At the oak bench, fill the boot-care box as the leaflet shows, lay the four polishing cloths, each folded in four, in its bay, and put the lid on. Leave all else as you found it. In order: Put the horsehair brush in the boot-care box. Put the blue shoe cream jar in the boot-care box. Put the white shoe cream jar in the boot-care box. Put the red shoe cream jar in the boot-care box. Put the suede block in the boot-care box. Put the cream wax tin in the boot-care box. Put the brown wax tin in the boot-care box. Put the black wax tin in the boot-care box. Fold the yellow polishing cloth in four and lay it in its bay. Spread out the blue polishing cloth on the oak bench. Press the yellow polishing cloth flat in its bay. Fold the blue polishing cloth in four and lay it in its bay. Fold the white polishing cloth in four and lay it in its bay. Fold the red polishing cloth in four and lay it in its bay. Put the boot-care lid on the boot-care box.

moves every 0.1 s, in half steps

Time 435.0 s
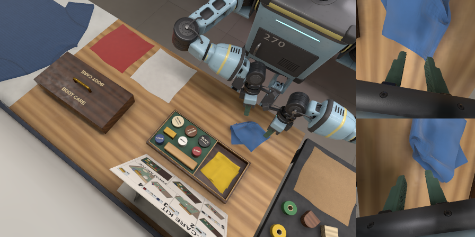C565 R592724360512596475470480407032e518659408 L613727336490599487563517576032e689668308

R471492507508468508500 L486496492507500490500
R473494506501464507503 L486498492507500494503
R474494504499462506500 L486500492507500494500
R472496503499464506500 L488502493507500494500
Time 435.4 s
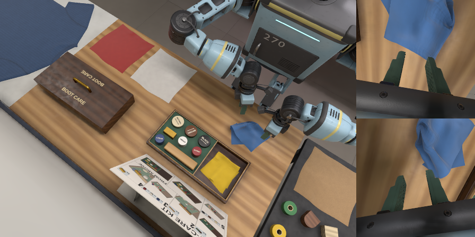C565 R586722361513597480497481402035e514654411 L610727334496600492564509576035e684668308

R471498502499464506500 L487502490507502494500
R471498501500464504500 L487502490506502496500
R471498501499462506500 L487504490506500496500
R471498501499462506500 L486504492507500494500
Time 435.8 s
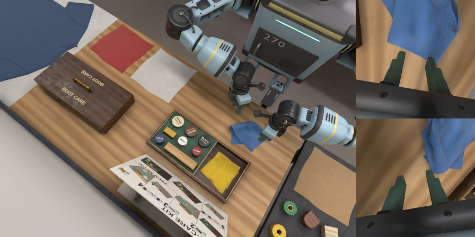C565 R579722361514598484525481405035e511652415 L607727332499600497565503576035e681668308

R471498501499462506500 L484504491507502494500
R471498502499464506500 L485504489507502494500
R471498502499464506500 L487504490509500495500
R471498502499462506500 L487504490509500495500
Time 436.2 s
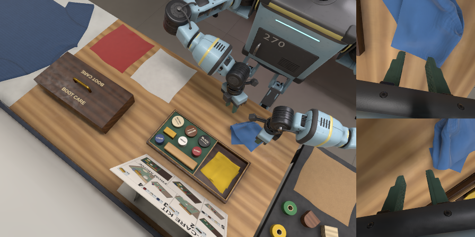C565 R573721362514598487551482416035e509649418 L604728330504600503565495576035e677668308

R471498501499464506500 L487504490507500494500
R471498501499464506500 L487504490506502496500
R470498500499462506500 L487504490506502496500
R471498502500464504500 L487504490507500494500
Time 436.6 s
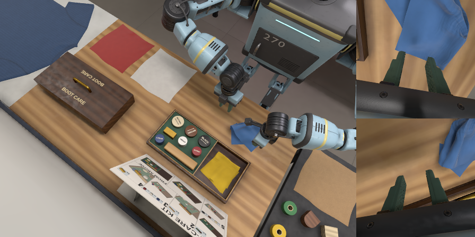C565 R567721362512599490571484431035e508648421 L602729328507599508566490575035e674668309

R478498501500472504500 L488502493506500496500
R485500500500480504500 L492502494503500497500
R491500500501490503500
L498500499
